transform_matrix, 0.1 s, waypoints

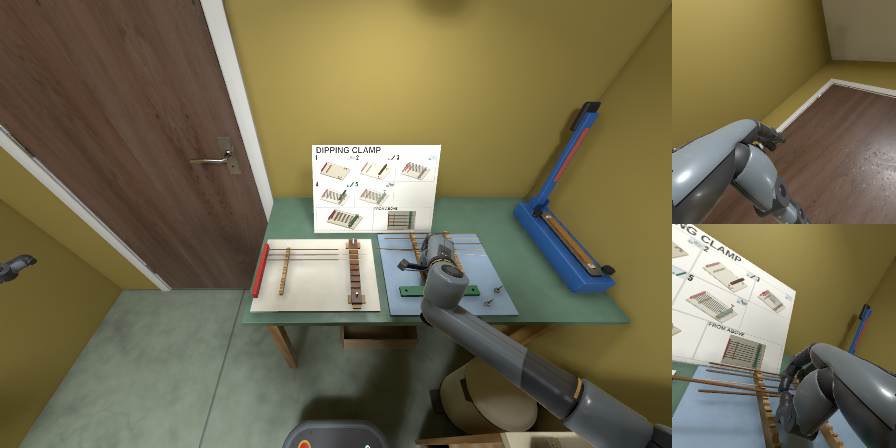R 581 -265 75, 46 0 -89, 78 -48 40, 0, tips 17 40 107, 24 53 109, 6 44 69, -13 41 61. L 340 483 393, 99 -10 10, -8 -97 -24, 96, tips 17 13 122, 29 -106 123, 6 -107 125, -18 -107 121. Base. Head 0 46. Camera 156 0 648, 69 0 -73, 0 -100 0
right matrix: 0.423 0.779 0.463 0.581 0.878 -0.479 0.005 -0.265 0.226 0.404 -0.886 0.075; gripper: 0.000; thumb: 0.017 0.040 0.107; index: 0.024 0.053 0.109; middle: 0.006 0.044 0.069; ring: -0.013 0.041 0.061
left matrix: -0.122 -0.077 0.990 0.340 -0.232 -0.967 -0.104 0.483 0.965 -0.242 0.100 0.393; gripper: 0.096; thumb: 0.017 0.013 0.122; index: 0.029 -0.106 0.123; middle: 0.006 -0.107 0.125; ring: -0.018 -0.107 0.121
base: 0.000 0.000 0.000
head: 0.001 0.798

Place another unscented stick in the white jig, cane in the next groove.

right matrix: 0.401 0.738 0.543 0.567 0.876 -0.482 0.007 -0.194 0.267 0.473 -0.840 0.078; thumb: 0.017 0.041 0.107; index: 0.024 0.050 0.106
left matrix: -0.130 -0.087 0.988 0.339 -0.233 -0.966 -0.116 0.483 0.964 -0.245 0.105 0.393; index: 0.029 -0.106 0.124
base: -0.001 0.000 0.000
head: 0.005 0.799
